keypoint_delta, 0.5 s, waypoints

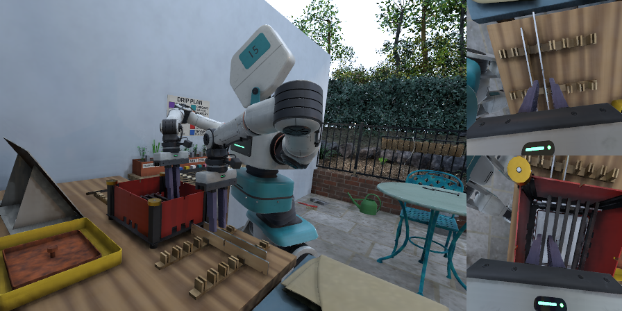R -208 292 844, 11 99 -9, -63 -1 -78, 16. L -25 309 651, 8 99 -7, -65 0 -76, 28. Base. Camera 387, 1 14 99, 100 -7 0

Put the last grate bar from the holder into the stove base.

R445425541503501491483501500 L500500500 B500500500
